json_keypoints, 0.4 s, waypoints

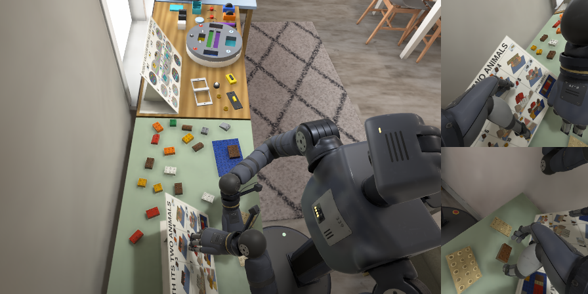R 315 -118 73, 0 -1 -100, 4 100 -1, 59, tips 15 10 124, 24 83 126, 6 84 126, -10 40 66, -22 39 60. L 421 -60 202, 0 0 -100, -82 57 0, 96, tips 15 12 123, 21 -106 124, 4 -106 125, -13 -107 122, -28 -104 102. Base. Camera 533 179 1159, -20 -52 -83, -96 25 8
{"right": {"points": [314.8, -117.5, 192.7, 313.5, -157.7, 72.9, 316.5, -78.7, 72.4], "thumb": [14.9, 9.6, 124.2], "index": [24.0, 83.4, 125.9], "middle": [5.8, 83.9, 125.5], "ring": [-10.1, 40.4, 66.2], "little": [-21.6, 38.8, 59.6]}, "left": {"points": [421.0, -59.8, 322.1, 373.4, -26.8, 202.0, 468.7, -93.0, 202.1], "thumb": [15.1, 12.0, 123.1], "index": [21.1, -105.7, 124.2], "middle": [4.0, -106.2, 125.3], "ring": [-12.5, -106.9, 121.6], "little": [-28.1, -104.4, 102.2]}, "base": [0.0, 0.0, 0.000]}

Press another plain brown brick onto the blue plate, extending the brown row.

{"right": {"points": [317.1, -108.5, 176.8, 316.7, -148.1, 56.9, 318.7, -69.3, 56.7], "thumb": [15.2, 8.9, 124.4], "index": [24.0, 83.3, 125.9], "middle": [5.8, 83.8, 125.6], "ring": [-10.1, 40.4, 66.3], "little": [-21.4, 38.7, 59.7]}, "left": {"points": [420.5, -60.3, 322.1, 372.8, -27.3, 202.1, 468.1, -93.4, 202.1]}}
